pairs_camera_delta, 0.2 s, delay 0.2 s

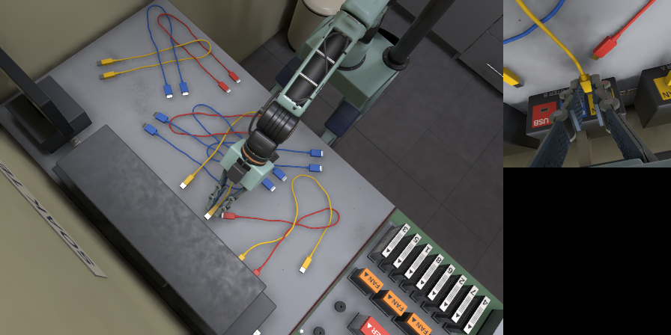R -85 94 927, -49 66 57, 74 66 -13, 13. Base. Camera 1786, 12 -32 -94

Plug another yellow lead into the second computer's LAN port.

position x=-1 y=+21 z=-5 rotation rx=-0.6 ry=+0.5 rz=+1.7 grip=-13 | base forward=+0 left=+0 turn_left=+0.0
